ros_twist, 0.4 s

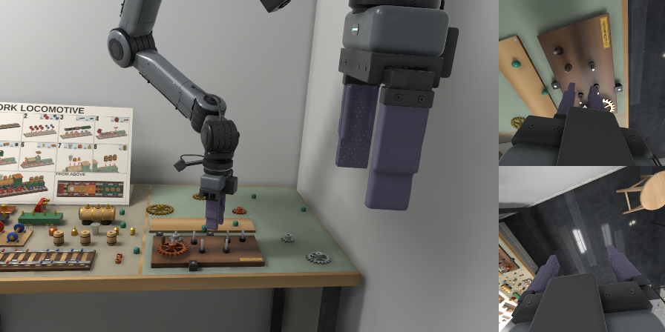R 303 -437 415, 0 0 -100, 0 -100 0, 94. L 163 221 79, 0 0 -100, -29 -96 0, 27. Base. Camera 192 -791 514, 4 96 -28, 100 -2 7

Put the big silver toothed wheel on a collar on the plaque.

right_twist: {linear: {x: 0.000, y: 0.000, z: 0.000}, angular: {x: 0.00, y: 0.00, z: 0.00}}
right_gripper: {position: 0.094}
left_twist: {linear: {x: 0.226, y: -0.004, z: 0.001}, angular: {x: 0.00, y: 0.00, z: 0.00}}
left_gripper: {position: 0.027}
cmd_vel: {linear: {x: 0.000, y: 0.000}, angular: {z: 0.000}}
